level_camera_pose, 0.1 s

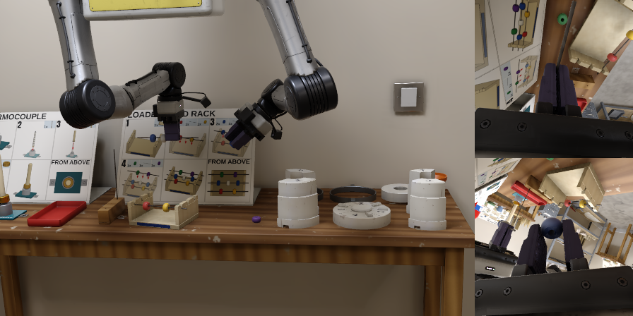R -23 318 1711, -74 68 -4, 50 50 -71, 23. L -197 307 1754, 0 100 0, -17 0 -99, 2. Base. Camera 1379, -1 21 98, 100 4 0
R494580678426568496550550429023 L451577688500600500483500401002 B500500500

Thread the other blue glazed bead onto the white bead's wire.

R486576680407537503520556420018 L451577688500600500483500401000
